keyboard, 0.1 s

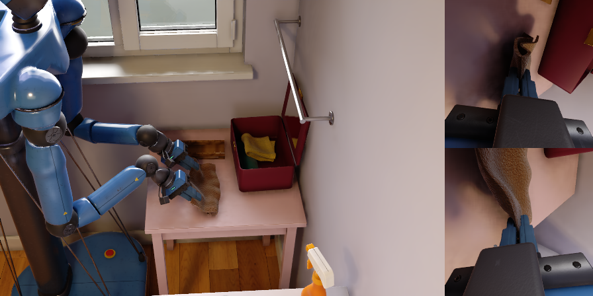R -92 1411 1352, 70 71 4, 71 -70 4, 8. L -105 1407 1504, 71 70 3, 70 -71 4, 7. Base. Camera 1468, 0 66 75, 100 0 0

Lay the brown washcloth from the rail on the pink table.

R> a7 f6 x2 L> a6 f7 x2
